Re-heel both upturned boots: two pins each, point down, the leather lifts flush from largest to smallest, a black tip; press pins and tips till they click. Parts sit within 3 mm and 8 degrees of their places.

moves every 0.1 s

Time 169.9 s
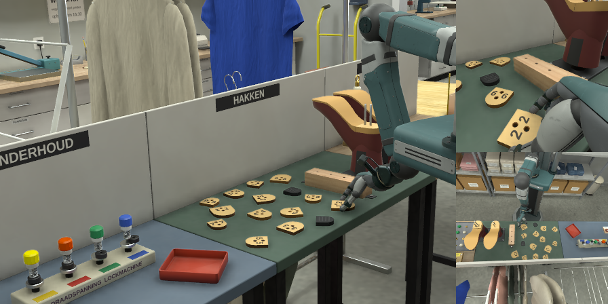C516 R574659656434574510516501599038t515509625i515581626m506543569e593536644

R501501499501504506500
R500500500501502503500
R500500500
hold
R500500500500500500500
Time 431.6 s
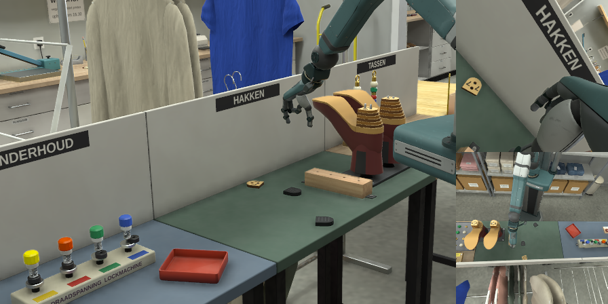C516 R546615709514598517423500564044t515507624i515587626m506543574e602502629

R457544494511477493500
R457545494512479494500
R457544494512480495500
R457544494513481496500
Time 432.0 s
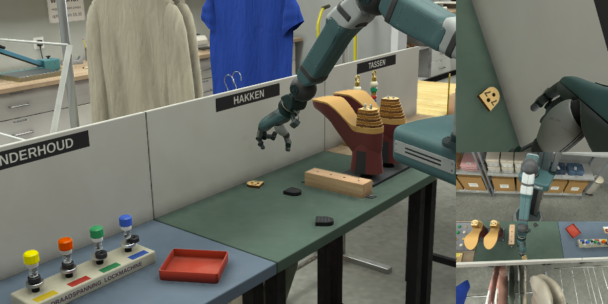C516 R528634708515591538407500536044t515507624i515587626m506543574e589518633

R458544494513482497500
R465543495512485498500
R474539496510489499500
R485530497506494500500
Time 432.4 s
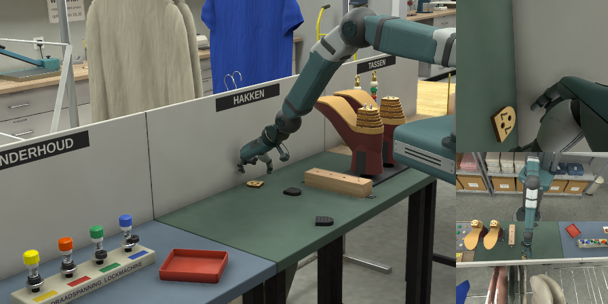C516 R514651707509583554401500517044t515507624i515587626m506543574e580538634

R494520498502498500500
R498509499
hold
R500500500
hold
R501501500t500505500i500497499
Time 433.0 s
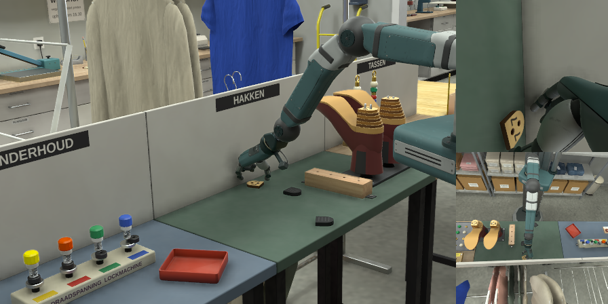C516 R513655706509583555401500516043t515507624i515586626m506543574e579543635

R501505500i500496500
R501509499i500496500
R501509499t500504500i500495500
R500507500t500504500i500495500
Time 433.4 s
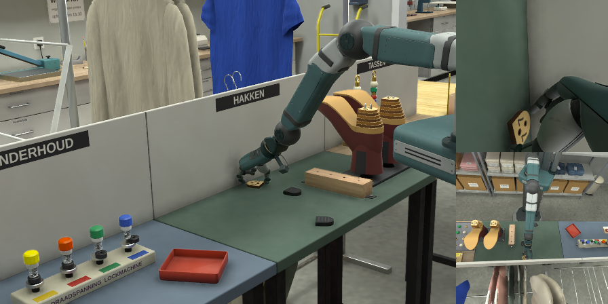C516 R514658706509583555401500516036t515511624i515582625m506543574e578545635

R500504501i500495500
Rt500503500i500495500
Rt500504500i500495500
Ri500495500
Rt501501500i500498500
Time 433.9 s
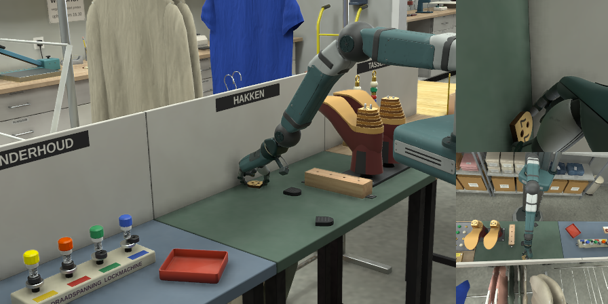C516 R514659706509583555401500516030t515515624i515576626m506543574e578546635

Rt501503500i501496500m500500498
Rm500500497
Rt501505499i501495499m500500497
R500500500497503501500m500500497
R500499500492506501500
R501498500487511503500m500500497
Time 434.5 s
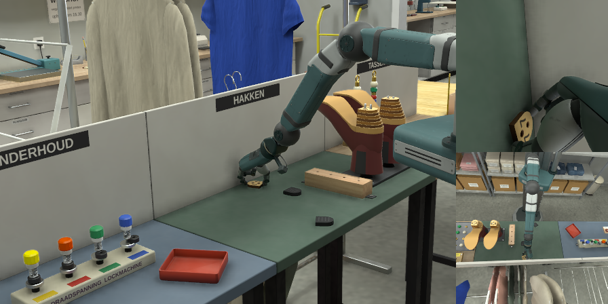C516 R514659706510586550402500521029t515515624i515575625m506543570e578546635

R502498500484516505500
R502498501482520506500
R502499501482522507500
R503500500483523509500
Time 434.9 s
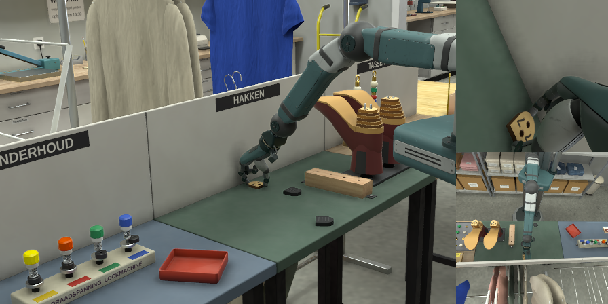C516 R515659705512597523412500547029t515515624i516575625m506543568e580546636

R503499500485524510500
R503500501486524511500
R503500501488524512500
R504500501489524513500
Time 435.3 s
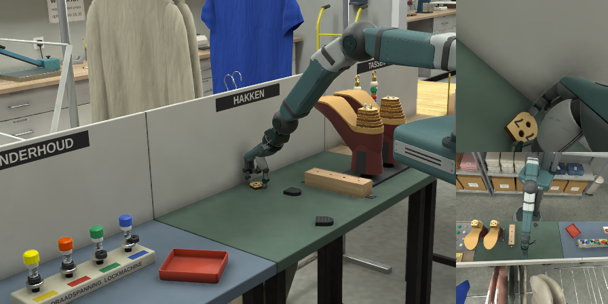C516 R515659704499600500434500575029t515515624i516575625m506543568e581546637

R504500500490524515500
R504501500491524516500
R504501500492523517500
R504501500493522518500
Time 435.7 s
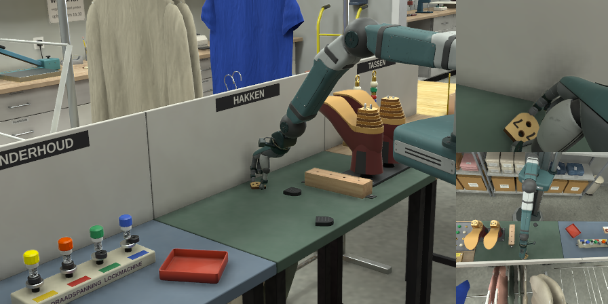C516 R516658704474596491465500594029t515515624i516575625m506543568e582544638

R504501499494521519500
R504502499496518519500
R504503499498515517500
R503503499498510512500
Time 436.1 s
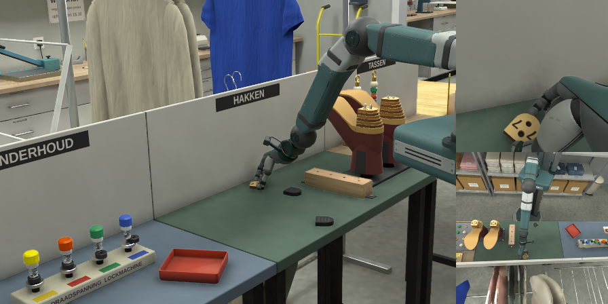C516 R517658704447585496492500600029t515516624i516575625m506543568e583544639

R501502500499505507500
R500501500500502503500
hold
hold
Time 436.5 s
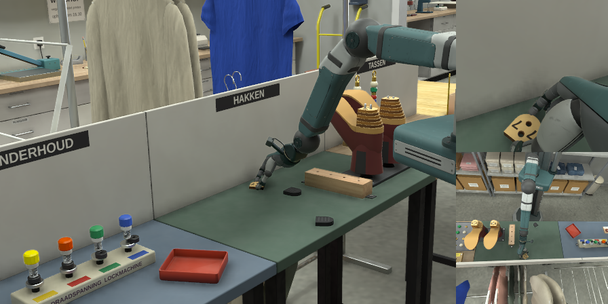C516 R517659704441581498497500600029t515516624i516575625m506543568e583545639

Rt500502500i500497500
R500498500t499500500i500500501
R500492500500499498500t500498500i500502500
R499488500501497496500t500496500i500504500
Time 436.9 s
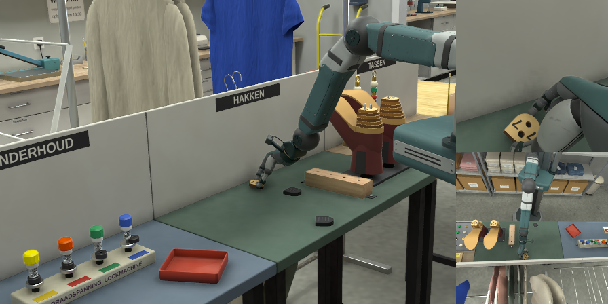C516 R517656704443582497495500600031t515514624i516577626m506543568e583543639

R498490500502492490500t500493500i500508499m500500502
R498495501502486484500t500495500m500500504
R497498501503483481500i500505500m500500504
R496499500505481481500m500500504
